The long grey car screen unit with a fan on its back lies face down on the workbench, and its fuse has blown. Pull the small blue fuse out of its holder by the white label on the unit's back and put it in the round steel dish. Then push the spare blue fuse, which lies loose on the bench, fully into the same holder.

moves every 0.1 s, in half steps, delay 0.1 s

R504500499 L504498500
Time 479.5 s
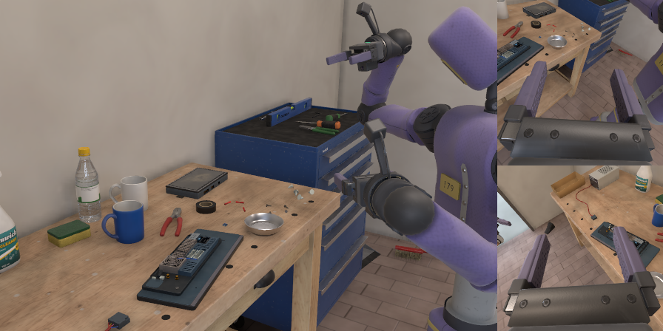C519 R551538543417518448449513585068e586579593 L546574451487510599599492513068e600597413

L503500501
L496502501497498503500
R503498501 L488504502494492507500
L476506505489488511500
L465508505484482515500
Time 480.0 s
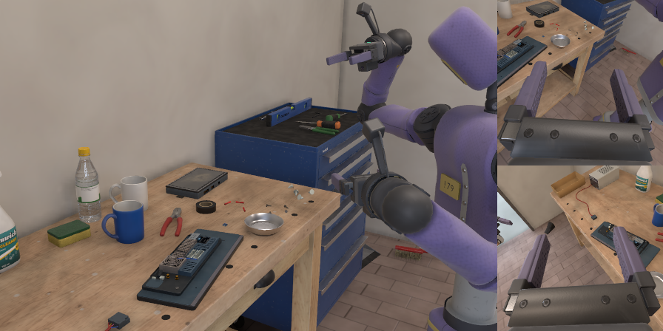C519 R551538543417518448449513585068e586579593 L544574452483513598598496517068e599597414

L456510504480478521500
L448512503474474527500
L438512500467472532500
L430508495461470538500
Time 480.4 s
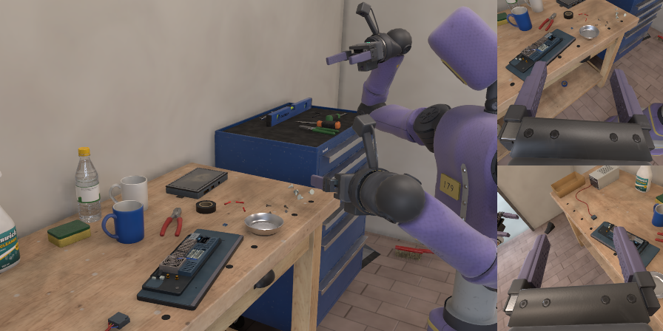C519 R551538543417518448449513585068e586579593 L533577453464525590593517532068e597595415

L425500488456466547500
L422488481449466556500e484478504
L422472476441468563500
L425454473433468571500
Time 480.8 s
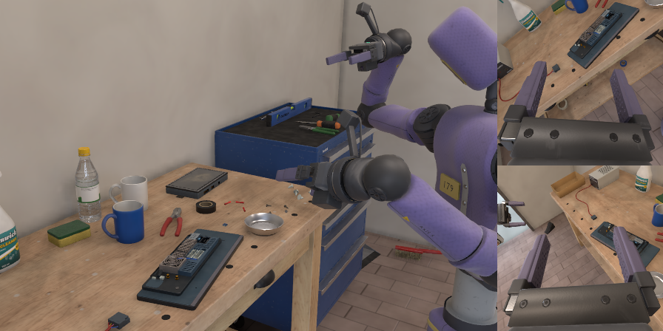C519 R551538543417518448449513585068e586579593 L515576450434534567570561538068e593591416

L432434475423470579500
L444410483415472586500e481476512
L460388496409474593500e481472512
L482370513402478596500e482472513
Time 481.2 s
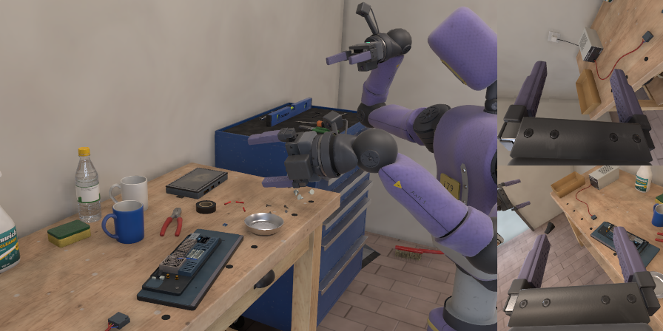C519 R550538543417518448449513585068e586579593 L501560446407514534514599496068e589585418

L504362539394480598500e482466513
L524368563389482601500e482470515
L541388585387482597500e481472518
L548416597389480592500e482476520
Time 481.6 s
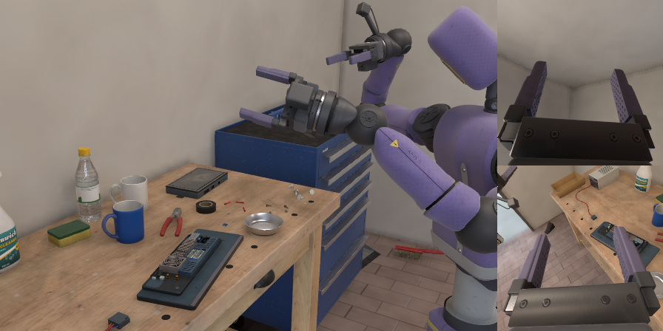C519 R551538544417518448449513585068e586579593 L502532456410467528458552426068e585578421

L550446607392480586500e483480522
L551474615392480582500
L550500620390482581500
L548526619389484579500
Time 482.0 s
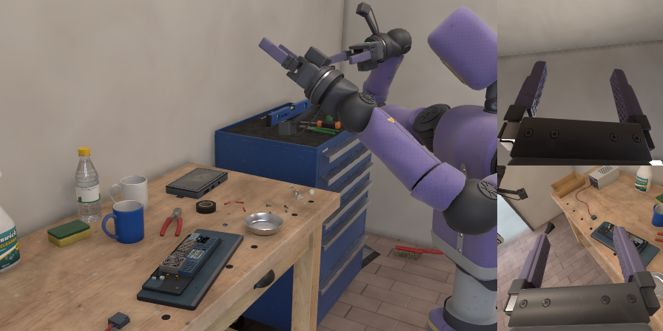C519 R551538544417518448449513585068e586579593 L511523481433449553469454417068e582574425

L541550613389486579500e487476522
L532568601388488577500e487478522
L521582584391488574500e486486525
L510592565392488571500e490484523
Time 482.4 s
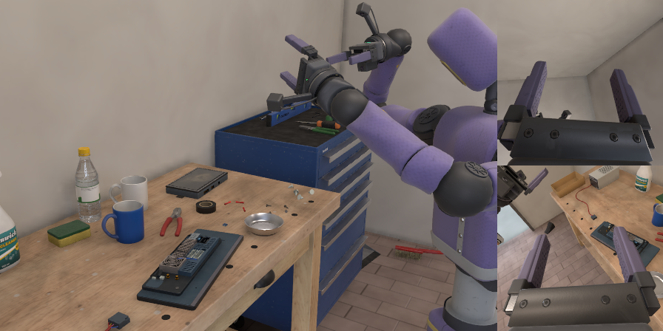C519 R551538544417518448449513585068e586579593 L519535504450473582521404482068e580569430

L497596542395488566500e490484523
L487590522400488564500e490486523
L480580503405488560500e492482523
L474568488410488556500e495484519
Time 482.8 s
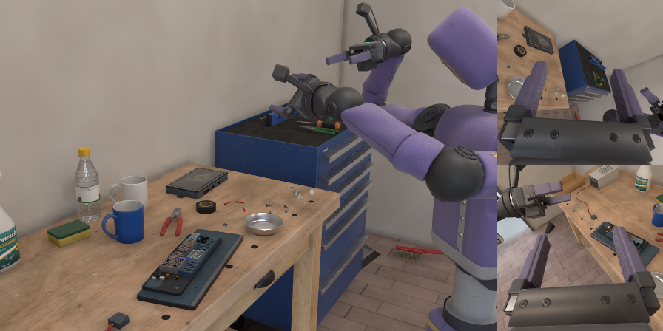C519 R551538544417518448449513585068e586579593 L516555513445514582562441551068e578564434

L471554479415488552500e495488519
L468540472422488547500e496484519
L470526467430488542500e495486519
L471512464438488539500e496490517
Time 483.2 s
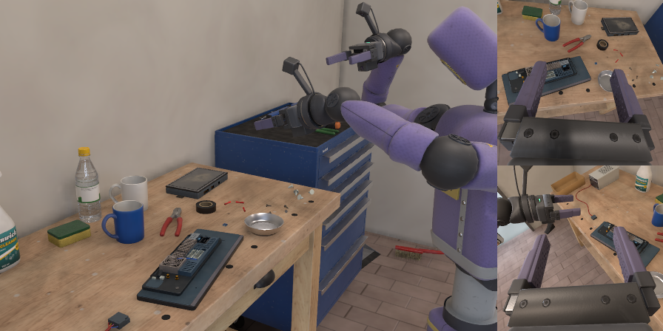C519 R551538544417518448449513585068e586579593 L509567508429536560566508574068e578561437

L476504466445488536500e497490514
L480498471454490531500e497492514
L484494474462490523500e497492514
L489492476469492518500e496496512
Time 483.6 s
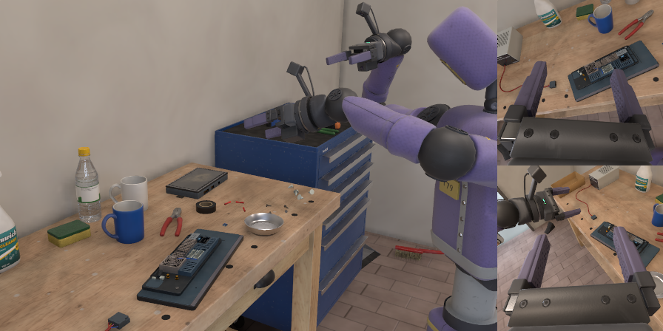C519 R551538544417518448449513585068e586579593 L503568502415536539553552567068e577559439

L494492483478494515500
L498494490486496509500
L502496495493498505500
hold
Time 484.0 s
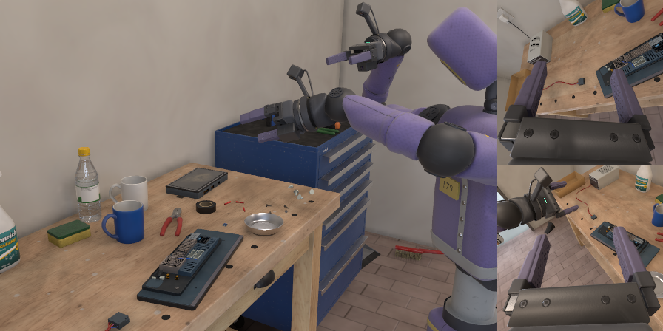C519 R551538544417518448449513585068e586579593 L501566499411533530545566560068e577558440

hold
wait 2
L507498497
hold
L505498496
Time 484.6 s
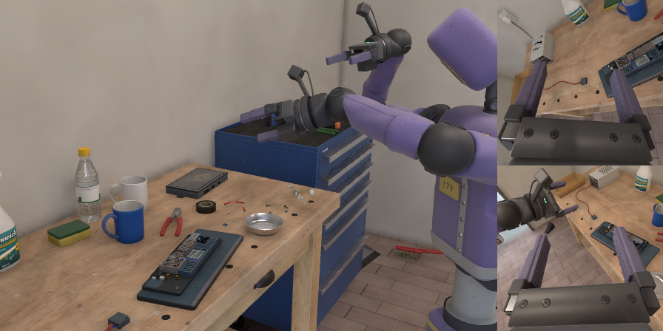C519 R551538544417518448449513585068e586579593 L501566499410533530544567560068e577558440

hold
hold
hold
R504502499 L504502499
R503508497e497512499 L504510499e493524503
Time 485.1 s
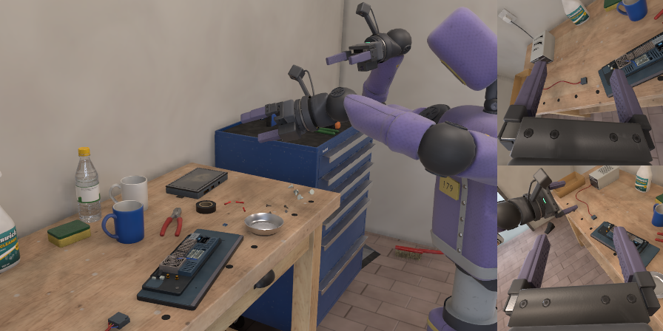C519 R551539544417518448449513585068e586579593 L501567498410533530544567560068e577558439

R503518497e500522500 L504520499e491540504
R503528497e498530501 L504528499e493548503
R504536499e497538499 L504534499e493554503
R504542499e497546499 L504542499e490560502
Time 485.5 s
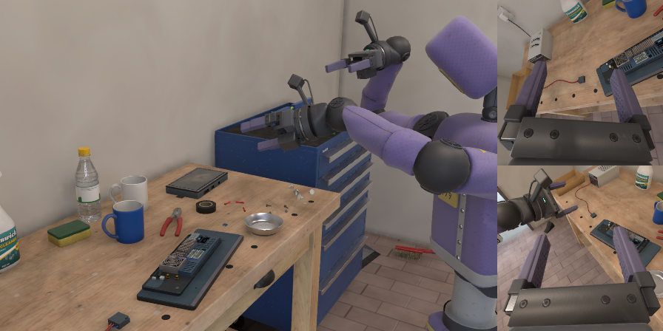C519 R550545543417518448449513585068e585585593 L501573498410533530545567560068e576568439

R504548499e486554492 L504548499e489560500
R504542499e484546491 L504540499e492550501
R503538497e490542495 L503540497e494548502
R503542497e495544498 L504542499e492552501
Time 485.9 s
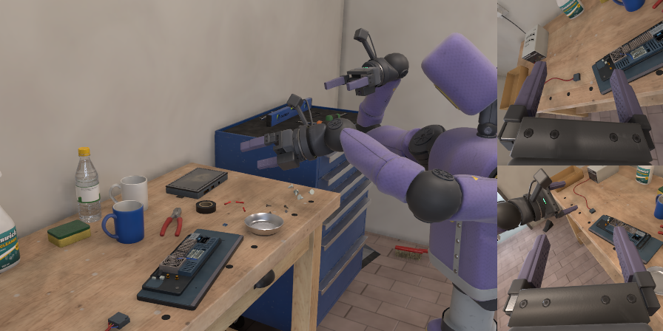C519 R550555543417518448449513585068e583596592 L501583498410533530545567560068e574580439

R504536499e498538501 L504536499e493546503
R504538499e496540500 L504538499e493548503
R504542499e495544498 L504542499e492554501
R503542497e495546498 L503544497e492554501
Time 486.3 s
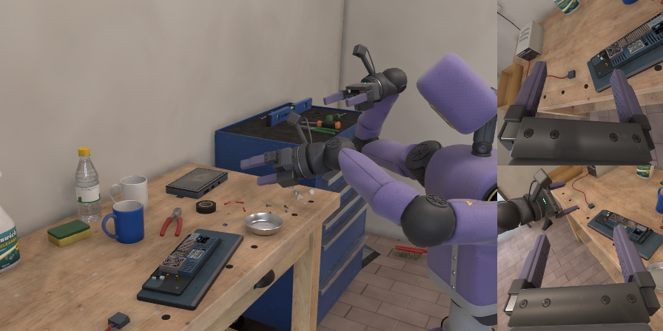C519 R550564543417518448449513585068e582605592 L501593498410533530544567560068e573591438

R501536497e496538500 L504536499e493544503
R504536499e495540498 L504536499e493546503
R504534499e495536498 L504534499e493544503
R504536499e493538498 L504536499e493544503
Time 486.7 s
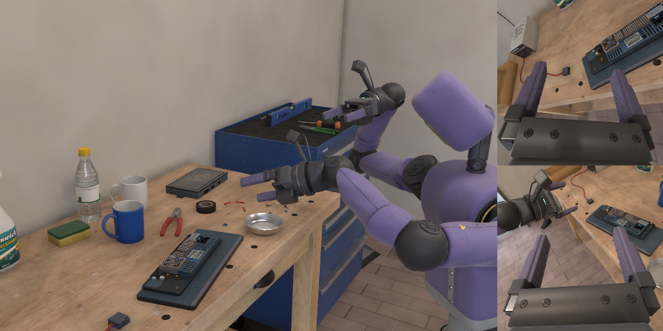C519 R550573543417518448449513585068e582613592 L501601498410533530545567560068e572601438

R504540499e495542498 L504540499e492550501
R504538499e496542500 L503538497e492548501
R503542497e492544497 L502542499e492550501
R504540499e493542498 L502540499e491548504
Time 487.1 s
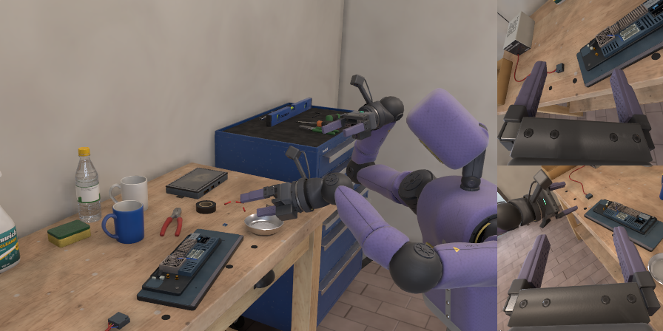C519 R550582543417518448449513585068e581622592 L501611498410533530544567560068e570612438

R502540499e493544498 L504540499e490550502
R504542499e493544498 L506540498e490552502
R504544499e493546498 L504542499e490554502
R504542499e493546498 L504542499e490554502
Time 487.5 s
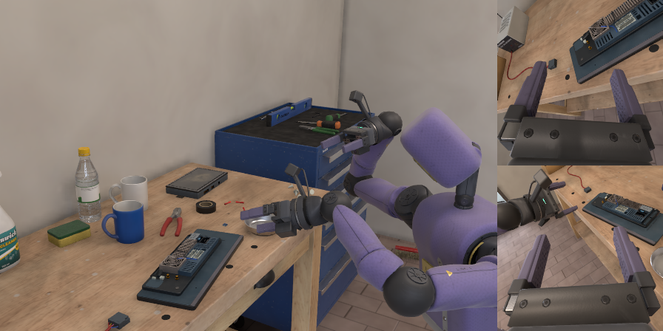C519 R550592543417518448449513585068e580632592 L501620498410533530545567560068e568623437

R504542499e493544498 L504542499e490554502
R504540499e494542500 L504540499e490552502
R504534499e498536501 L504532499e489548504
R506526498e501528504 L504524499e491542504
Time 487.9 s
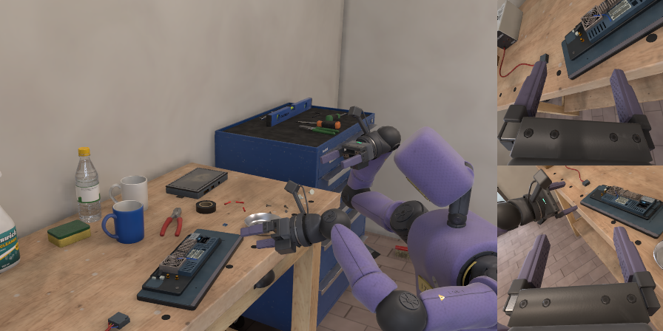C519 R550601543417518448449513585068e579640592 L501629498410533530544567560068e566634437

R506518498e500522500 L504518499e491532505
R504508499 Le496520506
R504502499
hold
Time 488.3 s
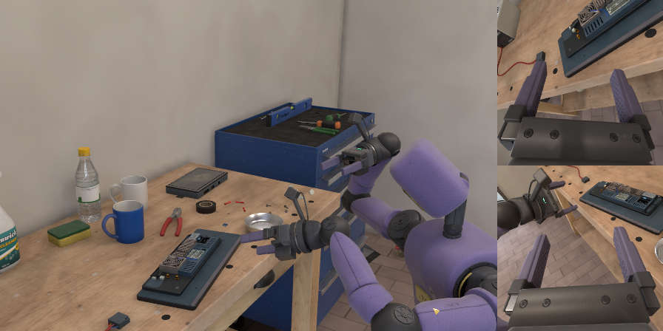C519 R551603544417518448449513585068e579643592 L501631498410533530544567560068e565638438

L504502499
L504500499
hold
R489504500501504497460 L490504502501500502460
R465512505503510492460 L467512508501500502460
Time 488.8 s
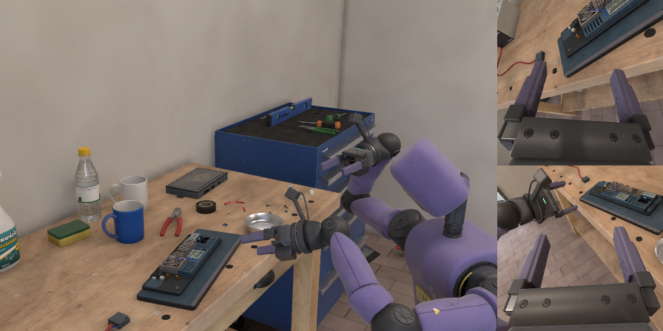C519 R550603544417518448450513585068e579643592 L501631498410533530544567560068e565638438

R440520506506516487460 L442524516500500500460
R419528501506520483460 L424534520500500500460
R411532496507524478465 L421544522500500500461
R415534492507528478500 L425558522
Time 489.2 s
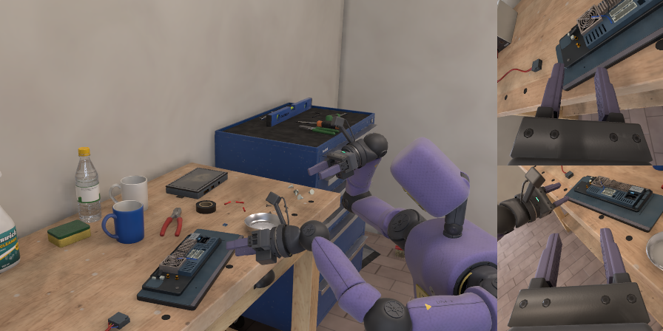C519 R535609544414530460462515591026e582639593 L486637503410533530544567560018e562640449

R421534490507528478500 L442558516501500502500
R418534493507528478500e534382478 L465548509
R415534496507526478500 L484532504
R411534496507526480500
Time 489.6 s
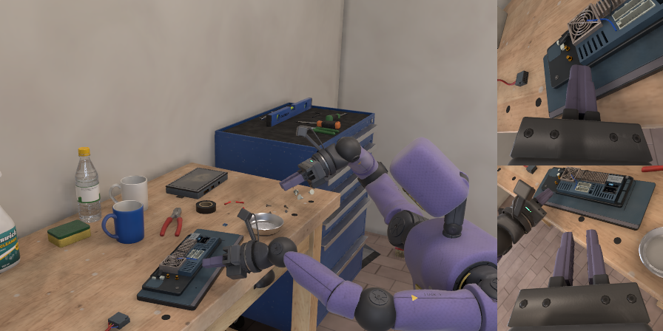C519 R516617543414547480485514598013e590615589 L475649506410532530544567560000e562644459

R411534496507526480500 L504502499
R412534495507526478500
R415534496507526478500 L506500498
R419538497509526479500e410490423
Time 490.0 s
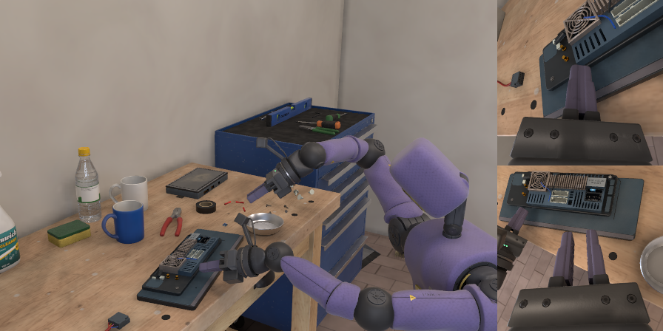C519 R496624543422562500507509599013e577600573 L474650506410532530544567560000e562644459

R431552499508524482500e408522439
R441570503504522483500e414544454
R457570506504518488500e431548466
R474558506503512492500e455538477
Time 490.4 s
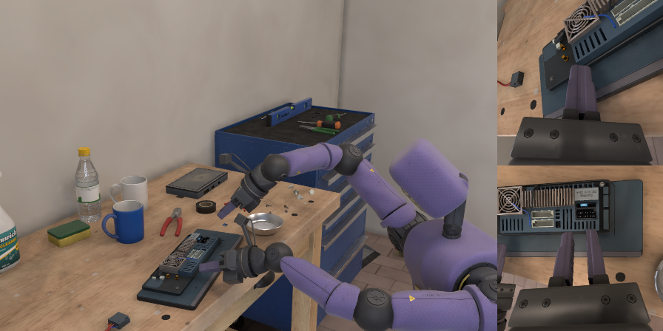C519 R480637543433573516525502597013e561607563 L474650506410532530544567560000e562644459

R490536502502506495500e475522484
hold
R504502499
hold
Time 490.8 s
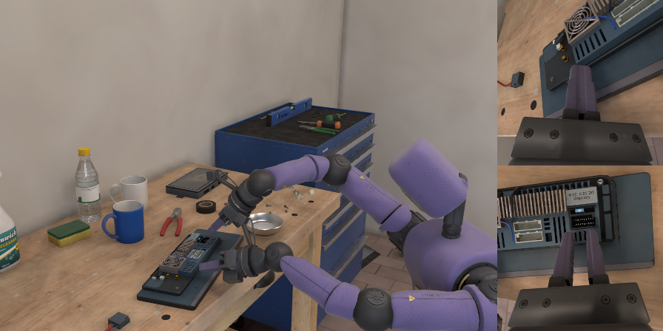C519 R478644544436575520529499596013e558609562 L474650506410532530544567560000e562644459

hold
hold
hold
R507496497
L508498499
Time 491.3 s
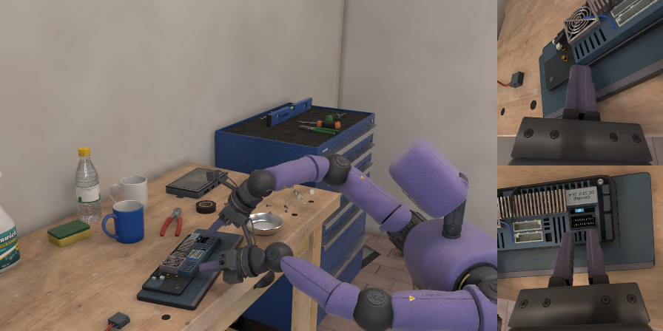C519 R478644544436575520529500596013e558609562 L474650506410532530544567560000e562644459

hold
hold
R485506506 L504512499
R466512513499500503500 L503524501
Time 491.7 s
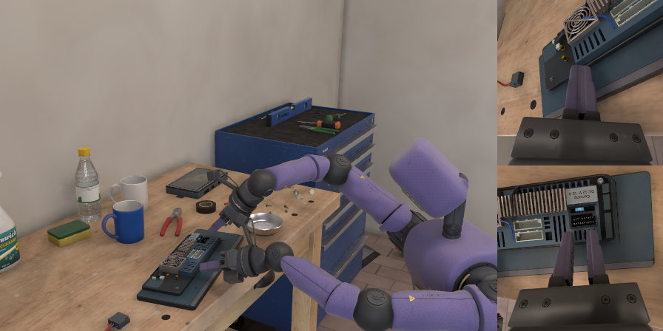C519 R476644544436575519529499596013e557610561 L474651506410532530544567560000e562644459

R459516516 L502522499
R462514517 L504512499
R479512508 L506508498
R496510501
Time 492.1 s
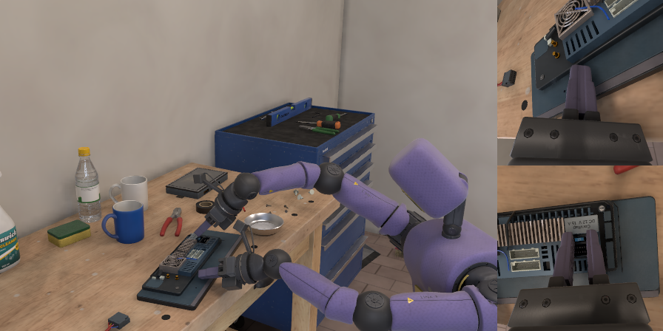C519 R468648547436574519529500596013e553614557 L473655507410532530544567560000e562646460

R504506499 L508504499
R506504498
R505504496
R503504497
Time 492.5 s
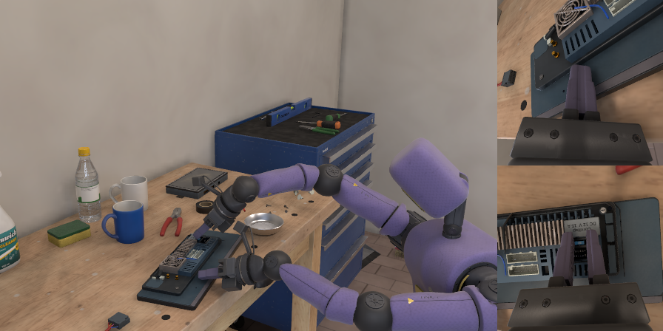C519 R468650547435574519529500596013e552615557 L473655507410531530543567560000e562646460

R505504496
R506506498
R506508498
R506508498
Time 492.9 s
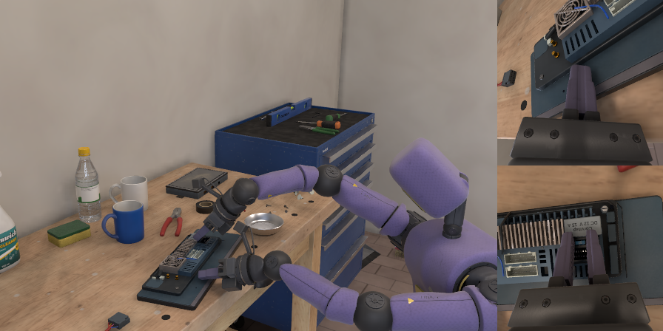C519 R468651547435574519529500596013e552615557 L473655507410531530543567560000e562646460

R506506500
hold
R504504500499502498487
hold
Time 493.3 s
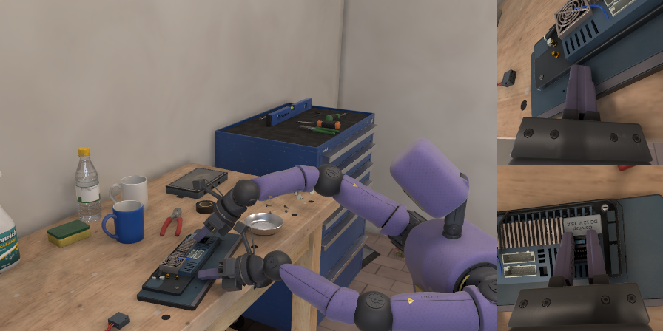C519 R468651547435574519529500596013e552615557 L473655507410531530543567560000e562646460

hold
R504504500
L506506498
hold
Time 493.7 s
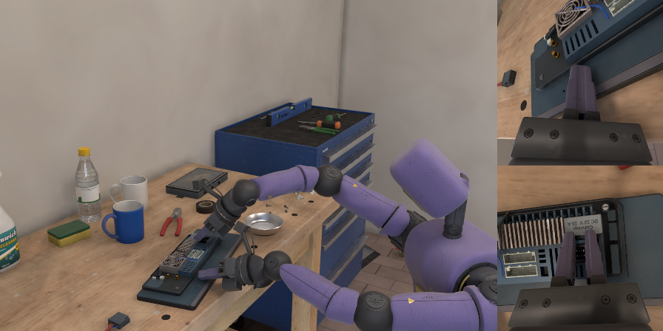C519 R468651547435574519529501596010e552615557 L473655507410531530543567560000e562646461

hold
R504500500
R506496500
R506492500
R506488500
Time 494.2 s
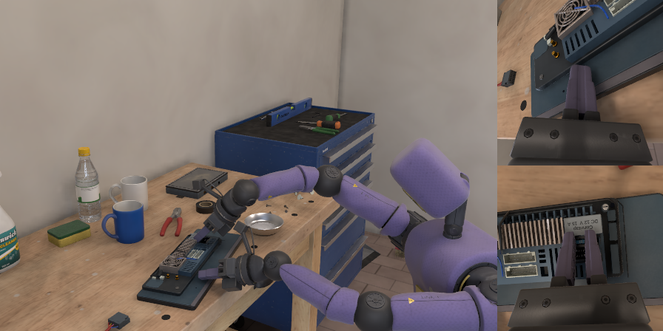C519 R468651547436574519529501596010e552615557 L473655507410531530543567560000e562646460

R506484500
R506480498
R506480498 L507508497
R506480498
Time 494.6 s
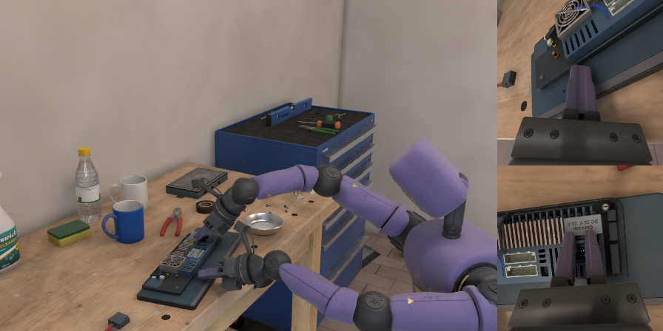C519 R468650547436575520530500596010e552614556 L473654507410531530543567560000e562646460

R506478498
R508468499
R508464499
R506466500
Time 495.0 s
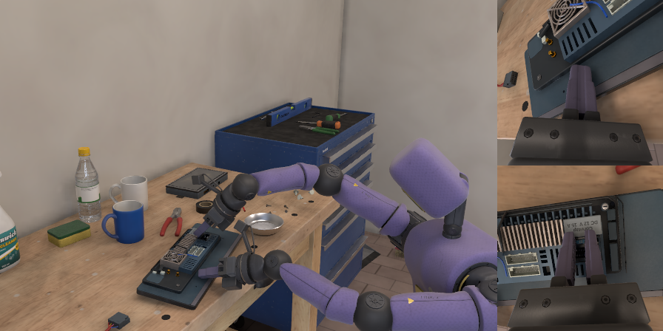C519 R468646547436575519529501596010e553613556 L473654507410530530543567560000e562646460

R504476500
hold
hold
hold
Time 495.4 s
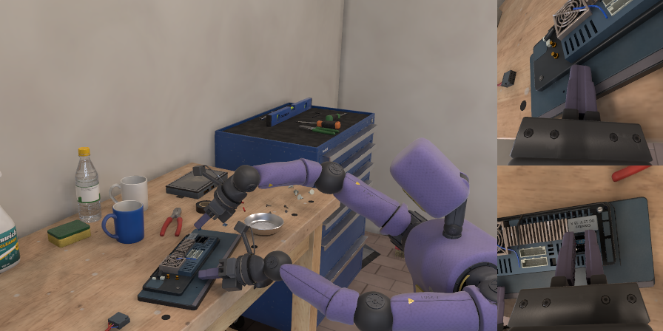C519 R469642547436574519530501596010e553612555 L473655507410531530543567560000e562647460

R520488512499502496500 L506494498
R540474525496506491500 L509476496499500496519
R561472541495510487500 L528444494
R574486553494512483500e529496549 L550426490502504499500
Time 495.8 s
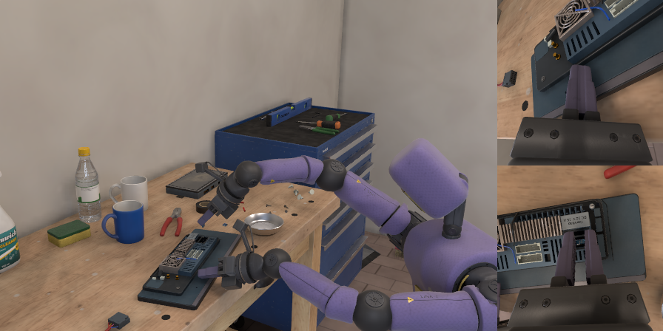C519 R473639551440577520532501595010e557609560 L474652507410533530544567560005e562644458

R582496558493512481500 L553438493506514500500
R582502558493512481500 L544460498512526498500
R582506558493514481500 L541472501516530496500
R582510558493514481500 L544476502516532498500
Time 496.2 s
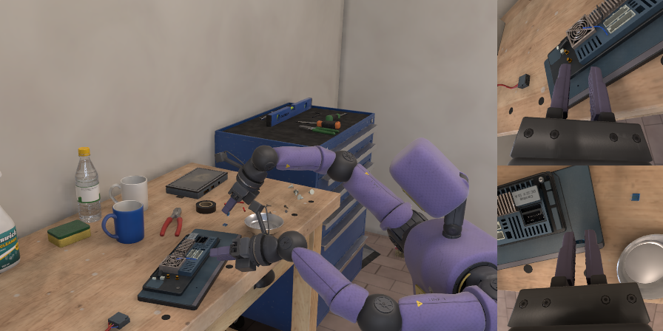C519 R490638564452585520541502591010e567610574 L483640506416532543553563557019e563642447

R582518557492514479500 L546476504515532499500
R576526554493512481500 L549476505516532496500
R561526543494510485500 L549478505516532496500
R543522528496508489500 L551476504516532498500
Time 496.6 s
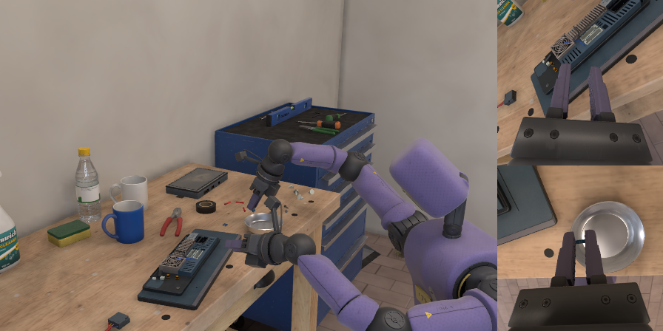C519 R506643576464592519549501587010e575616584 L493635507429527565567555550019e565643439

R522512513 L550476502516532498500
L549476500516532496500
R506500498 L550476502516532496500
L548476503515532499500
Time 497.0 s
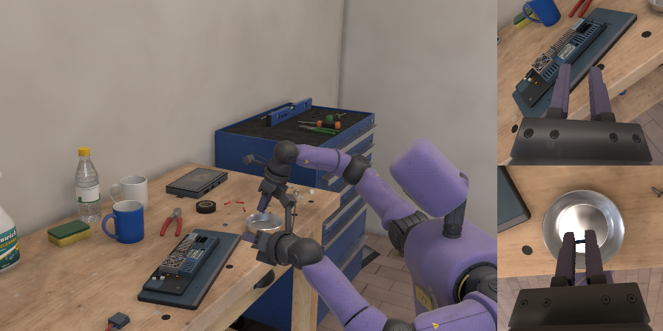C519 R509645579469593518551500586010e577618585 L503630508447520583579548539019e566647436

L539482502513526499500
L529488502508518499500
L517492500
L508496499502502499500
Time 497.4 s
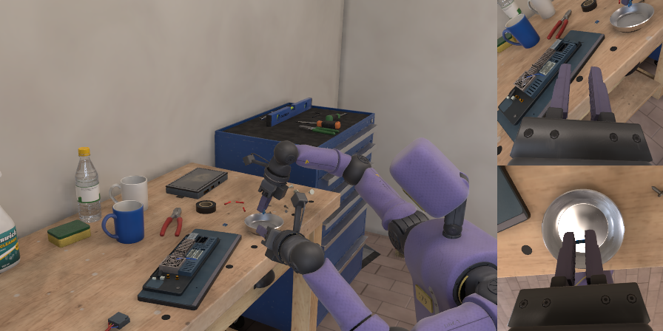C519 R510645579468593518551500586010e577618586 L510627508462514591585545529019e567649435

R504498499
hold
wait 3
L502498499
hold
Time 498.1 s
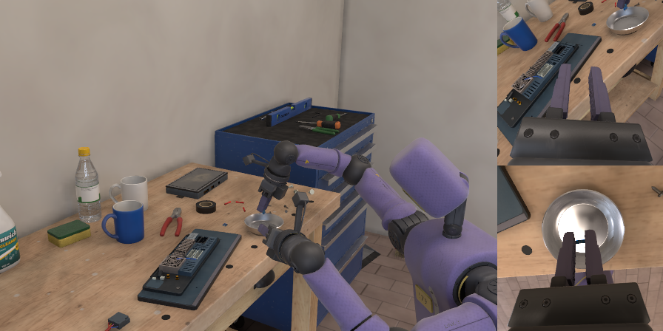C519 R510645579468593518551500586010e577618586 L510626508462513592585544529019e566649436

hold
hold
R506522500e493518505
R506542500
R504542500
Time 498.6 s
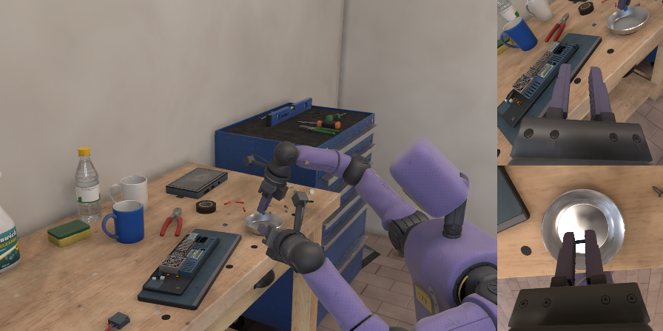C519 R510649579468593519551500586010e577621587 L510626508462513592585544529019e566649436

R504530499
R506516498
R504508499500500500514
hold
